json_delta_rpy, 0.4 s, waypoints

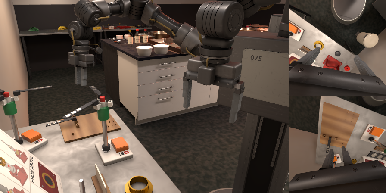R 424 -653 213, 15 2 -99, -10 100 1, 26. L 451 -71 281, 0 0 -100, 0 100 0, 110. Base. Camera 927 131 522, -70 -60 -39, -65 76 0

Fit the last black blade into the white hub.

{"right": {"position": {"x": 18.2, "y": -40.9, "z": -141.6}, "rotation": {"roll": -0.3, "pitch": -3.7, "yaw": -28.2}}, "left": {"position": {"x": 0.4, "y": 0.2, "z": -0.2}}}
